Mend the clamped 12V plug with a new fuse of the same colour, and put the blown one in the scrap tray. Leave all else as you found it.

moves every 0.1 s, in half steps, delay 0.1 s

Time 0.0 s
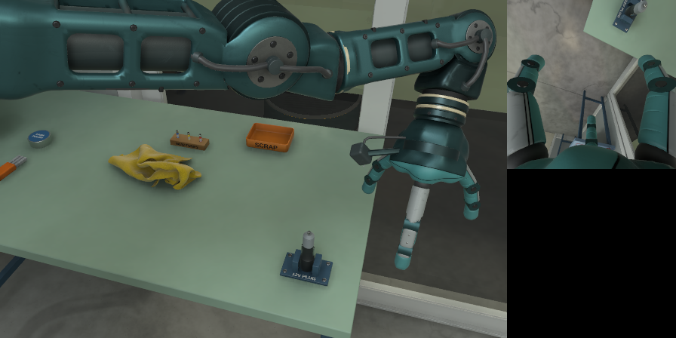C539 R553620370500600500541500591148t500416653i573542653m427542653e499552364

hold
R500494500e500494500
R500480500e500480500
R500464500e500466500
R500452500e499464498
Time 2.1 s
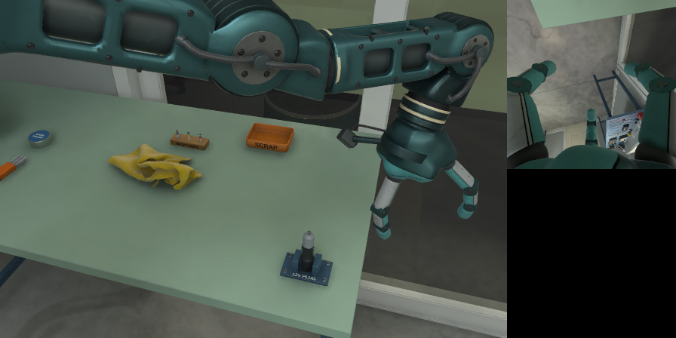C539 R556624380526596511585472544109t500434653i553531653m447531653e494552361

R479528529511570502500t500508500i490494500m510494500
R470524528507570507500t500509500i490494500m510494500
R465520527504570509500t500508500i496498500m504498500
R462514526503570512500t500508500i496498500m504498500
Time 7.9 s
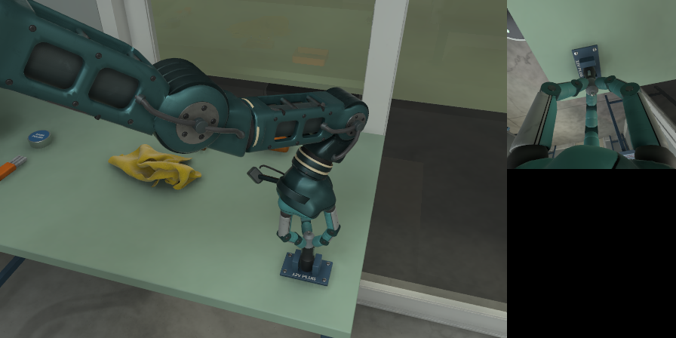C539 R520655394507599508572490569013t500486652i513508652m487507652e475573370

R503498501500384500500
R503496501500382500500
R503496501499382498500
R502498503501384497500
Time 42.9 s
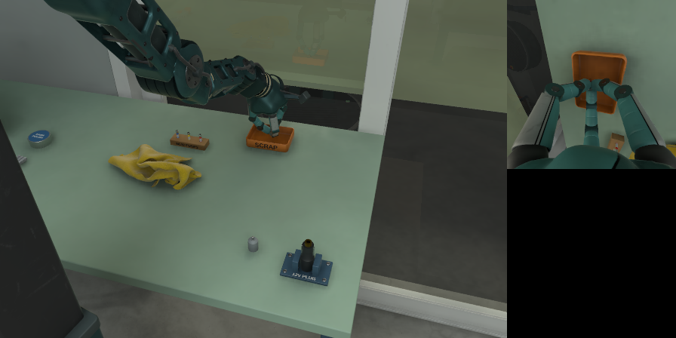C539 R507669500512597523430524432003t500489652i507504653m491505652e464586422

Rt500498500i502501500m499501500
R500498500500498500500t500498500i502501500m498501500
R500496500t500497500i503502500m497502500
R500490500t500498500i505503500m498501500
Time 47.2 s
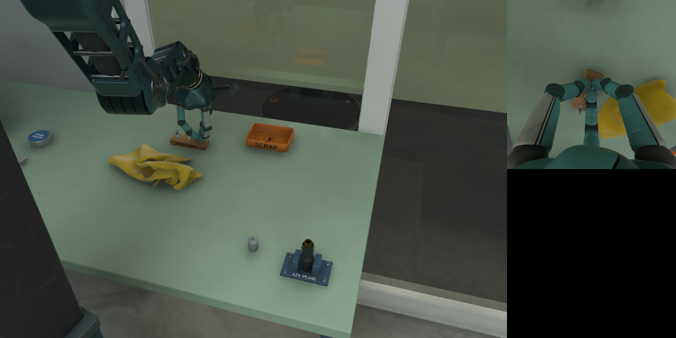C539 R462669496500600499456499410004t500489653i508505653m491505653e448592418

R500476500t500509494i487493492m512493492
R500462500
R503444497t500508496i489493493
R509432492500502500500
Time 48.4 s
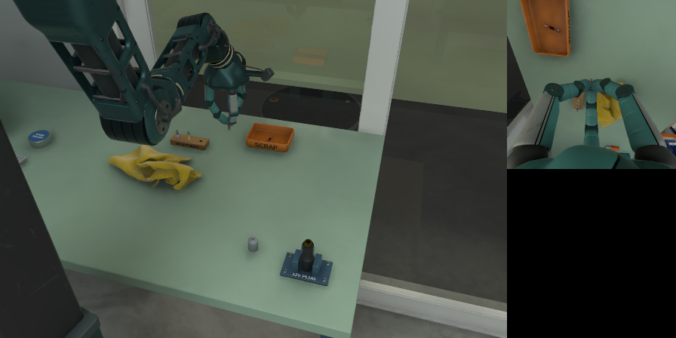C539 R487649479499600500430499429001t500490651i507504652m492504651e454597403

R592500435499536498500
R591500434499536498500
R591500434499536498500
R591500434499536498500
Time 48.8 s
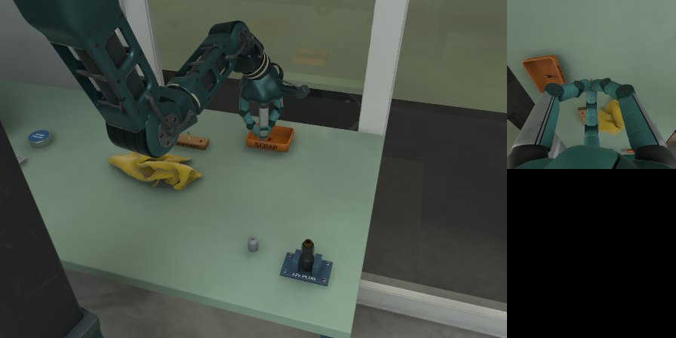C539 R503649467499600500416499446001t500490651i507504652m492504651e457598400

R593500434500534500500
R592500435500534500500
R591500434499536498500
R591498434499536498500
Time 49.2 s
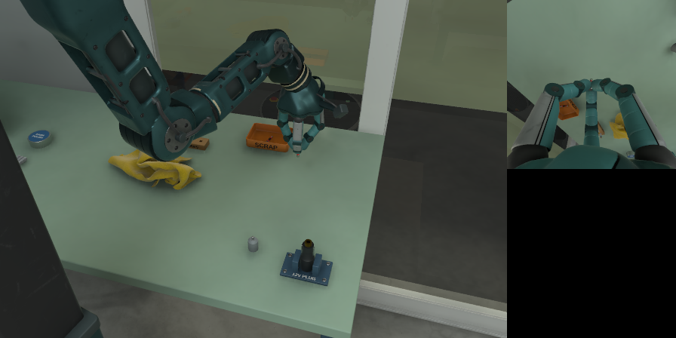C539 R525649451499600501404499472001t500490651i507504652m492504651e464597398

R591498434499534498500
R589500435499534498500
R581500441499532498500i490493494m510493494
R568500450499526498500
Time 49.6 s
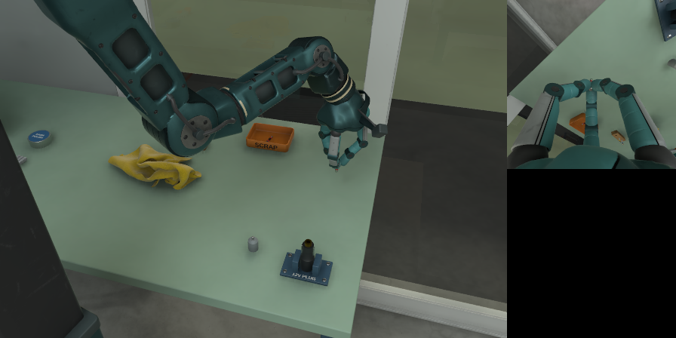C539 R543649437499600500400499497001t500490651i507504652m492504651e474594398

R548500464499520498500
R530500477500512500500
R515498490
hold
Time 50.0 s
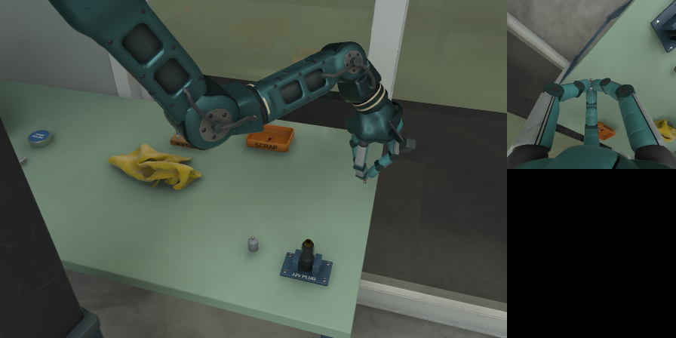C539 R552649430499600500400499510001t500490651i507504652m492504652e479592398

R498498501499500498500
R498500501
hold
B499500500
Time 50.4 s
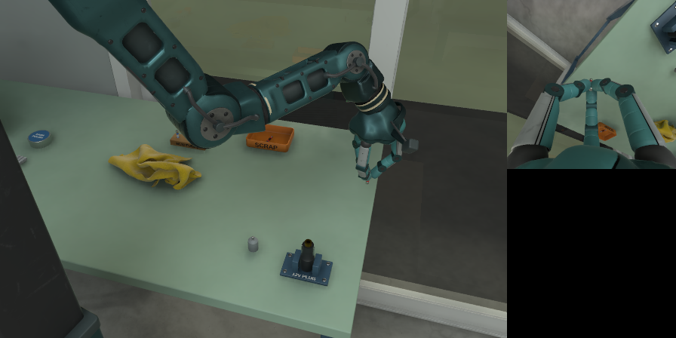C539 R553649430500600500400500510001t500490651i507504652m492504652e479592398

B492500502
B480500505
Ri490493494m510493494 B466500510
Ri490493494m510493494 B453499515
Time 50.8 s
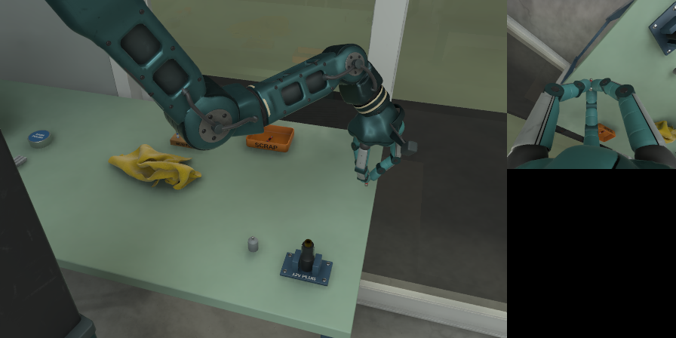C539 R550650428499600499400499509001t500490651i507504652m492504652e475592392

Ri490493494m510493494 B443499518
Ri490493494m510493494 B438499518
R498498497502500499500i490493494m510492494 B436499518
Ri490493494m510492494 B438499518
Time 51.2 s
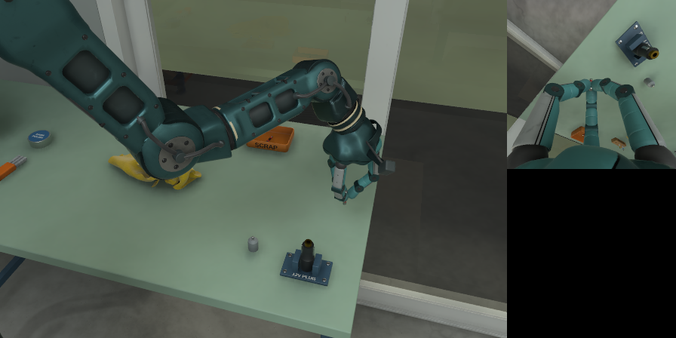C539 R535649411500600500400500504001t500490651i507504652m492504652e461592373

Ri490493494m510492494 B444499516
Ri490493493m510492493 B453499513
Ri490493493m510492493 B465499510
Ri490493493m510492493 B479499505
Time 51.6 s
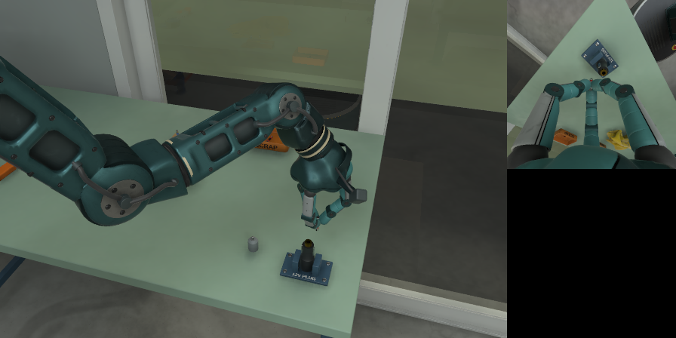C539 R521649396500600501400500500001t500490651i507504652m492504652e450592356

R505504507t500509496i490493494m510492494
Ri490493494m510492494
Ri490493494m510492494
Ri490492493m510492493
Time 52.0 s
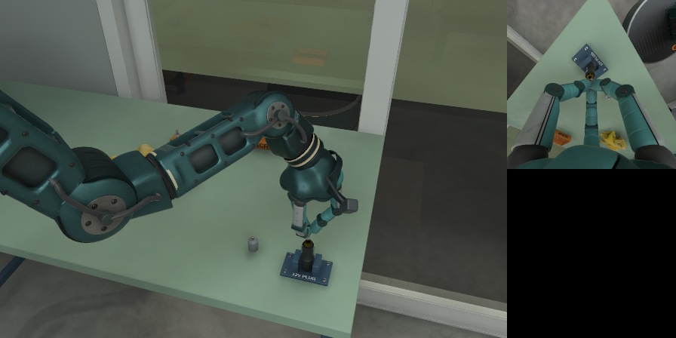C539 R520649395500600500400500499001t500490652i507504652m492504652e449592355

Ri490492493m510492493
Ri490492493m510492493
Ri490492493m510492493
Ri490492493m510492493
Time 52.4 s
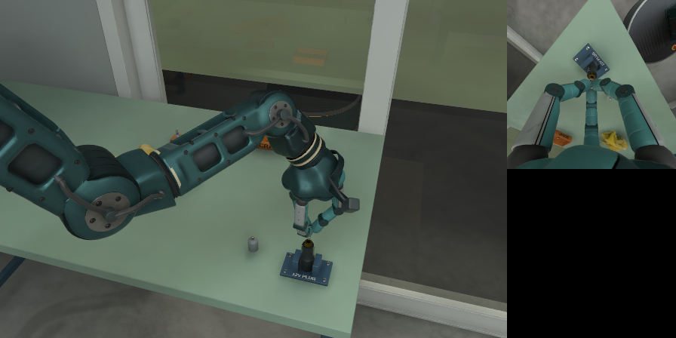C539 R520649394500600500400500499001t500490652i507504652m492504652e450592355

Ri490492493m510492493
Ri490492493m510492493
Ri490492493m510492493 B500500500
Ri490492493m510492493
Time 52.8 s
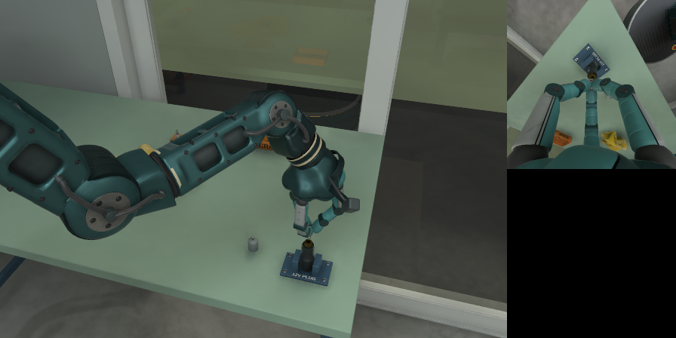C539 R520649395500600500400500499001t500490652i507504652m492504652e449592355

R499500498i490492493m510492493
R500504500i490492493m510492493
R499508503t500509495i490492493m510492493
R499510503i490492493m510492493
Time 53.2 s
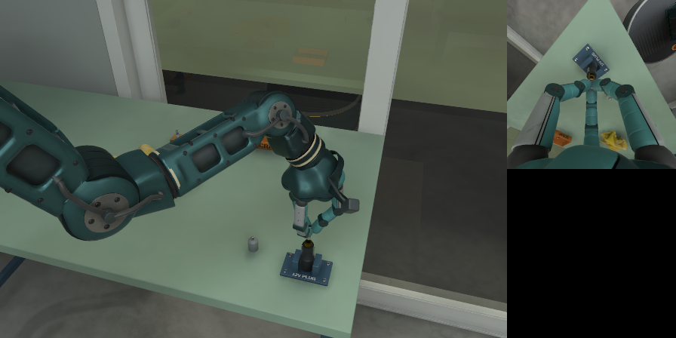C539 R520650394500600500400500499001t500490652i507504652m492504652e449592355

R500512500i490492493m510492493
R500510500i490492493m510492493
R500506500i490492493m510492493
Ri490492494m510492494
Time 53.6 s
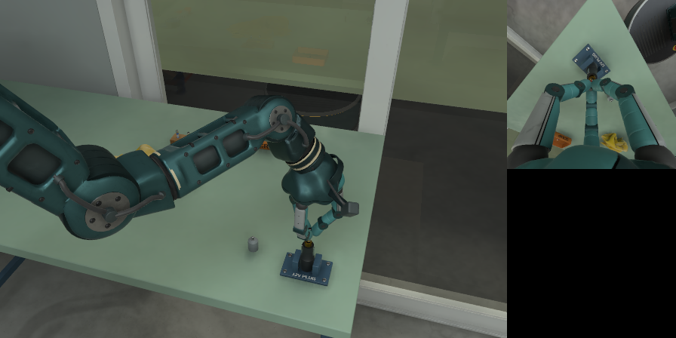C539 R520651395500600500400500499001t500491651i507504652m492504652e450592355

R500506500i490492494m510492494
Ri490492494m510492494
Ri490492494m510492494
Ri490492494m510492494
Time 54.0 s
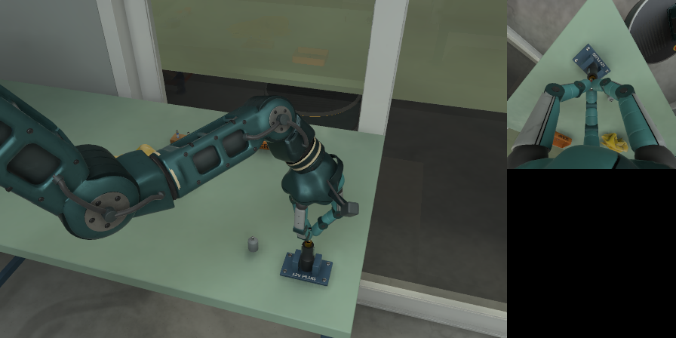C539 R520651395500600500400500499001t500491651i507504652m492504652e450592355

R499504498i490492493m510492493
R499502498i490492493m510492493
R500498500i490492493m510492493
R500492500i490492494m510492494
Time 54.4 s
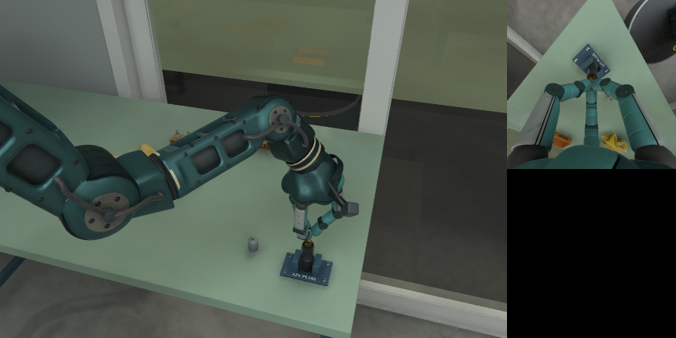C539 R520651395500600500400500499001t500491651i507504652m492504652e450592355

R500488500i490492494m510492494
R500490500i490492494m510492494
Ri490492493m510492493
R500498500i490492493m510492493
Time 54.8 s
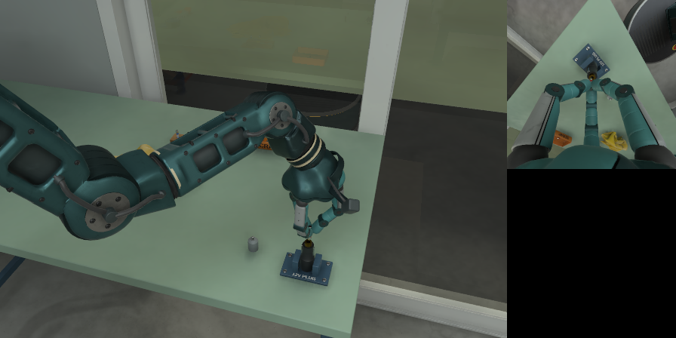C539 R520649395500600500400500499001t500491651i507504652m492505652e450592355

Ri490492493m510492493
Ri490492493m510492493
Ri490492493m510492493
Ri490492493m510492493
R497500499i490492493m510492493
R497502499i490492493m510492493
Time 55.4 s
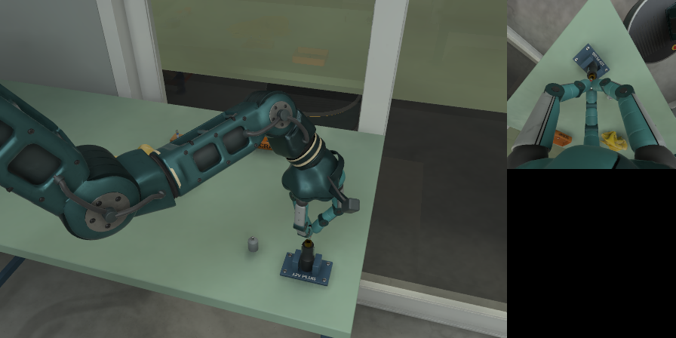C539 R520649395500600500400500499001t500491651i507504652m492504652e449592355

R497506499i490492493m510492493
R499510498i490492493m510492493
R499512498i490492493m510492493
R500510500i490492493m510492493
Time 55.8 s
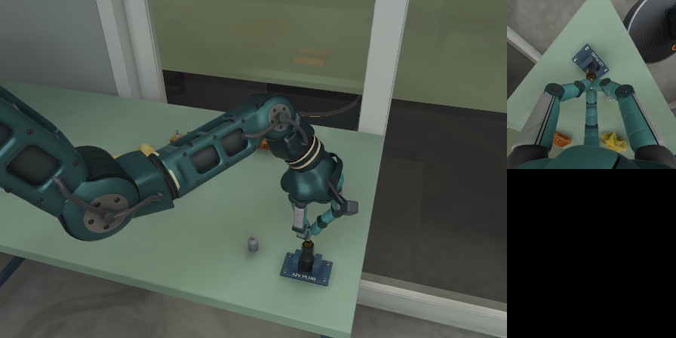C539 R520651394500600500400500499001t500491651i507504652m492504652e449592354

R500506500i490492493m510492493
Ri490492493m510492493
R500502500i490492493m510492493
Ri490492493m510492493
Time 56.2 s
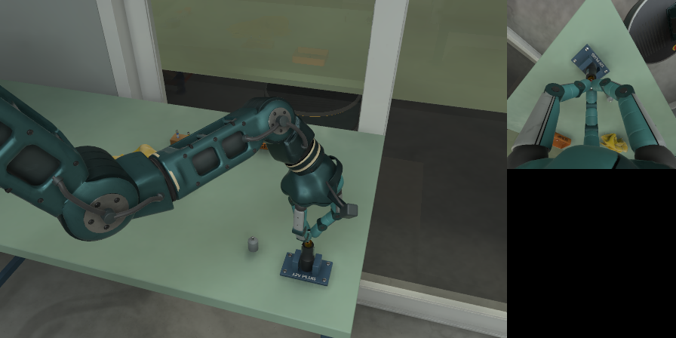C539 R520652394500600500400500499001t500491651i507504652m492504652e449592354

Ri490492493m510492493
Ri490492493m510492493
R498502501i490492493m510492493
R498506501i490492493m510492493
R500512500i490492493m510492493
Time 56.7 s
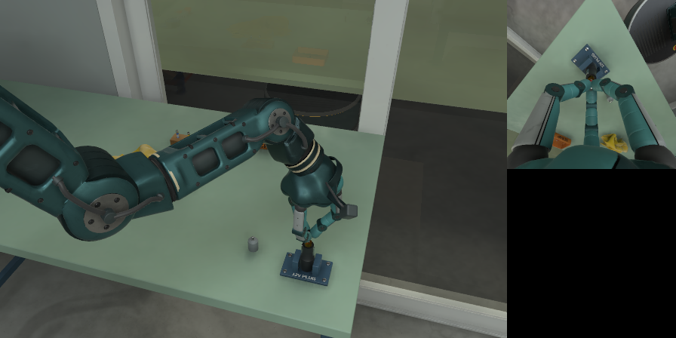C539 R519652394500600500400500499001t500491651i507504652m492504652e449592354

R500514500i490492493m510492493
R500514500i490492493m510492493
R500510500i490492493m510492493
R500506500i490492493m510492493
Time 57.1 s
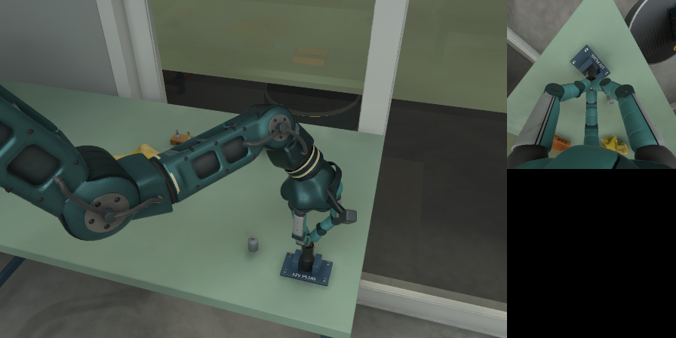C539 R519655394500600500400500499001t500491651i507504652m492504652e449592354

Ri490492493m510492493
Ri490492493m510492493
Ri490492493m510492493
Rt500507496i492493495m508493495
Rt500503499i496497498m503497498
Rt500499500i501500500m499500500
R500500500500498500500t500499500
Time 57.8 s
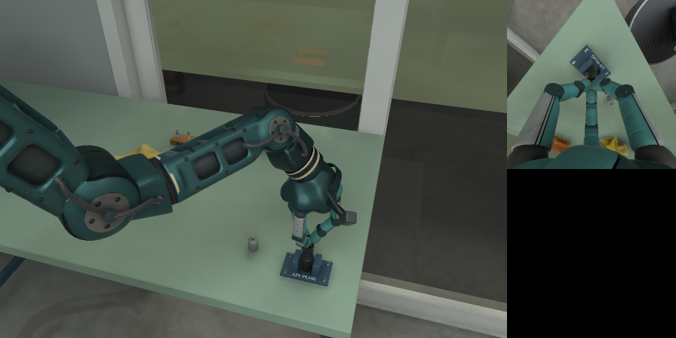C539 R519655394500600500400500499002t500490652i507504652m492505652e449592355

Rt500498500i501501500m499501500
R500494500t500498500i502501500m498501500
R500488500t500496500i504503500m496503500
R497478502500498500500t500490500i510506500m491505500
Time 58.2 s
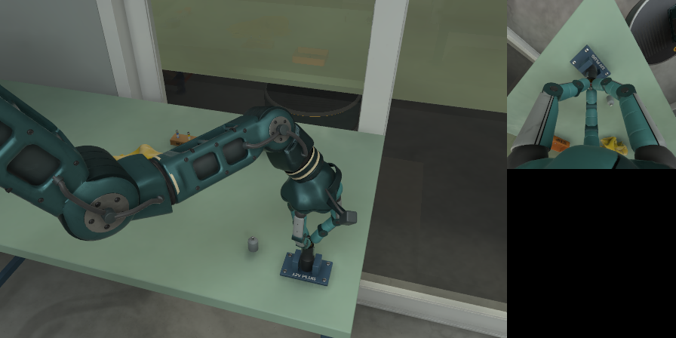C539 R520655394500600500400500498007t500487652i509505653m490506652e449592354

R489470505500496500500t500489500i511506500m490506500
R474470515500488500500
R455478523500478500500
R436490537500468500500
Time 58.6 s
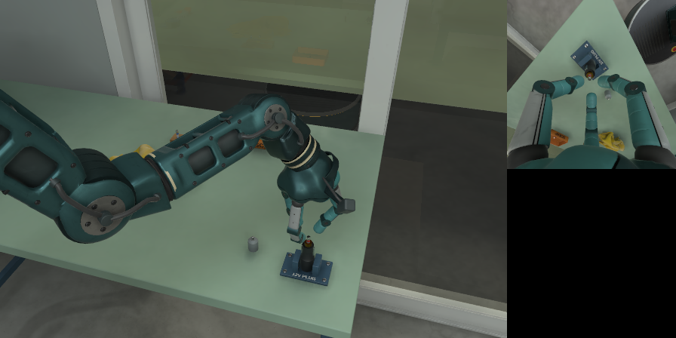C539 R516649396500600500400500492029t500476652i520511652m480511652e446594354

R420504545500460500500
R419520548500460500500
R429532541498466501500
R450542529498476501500
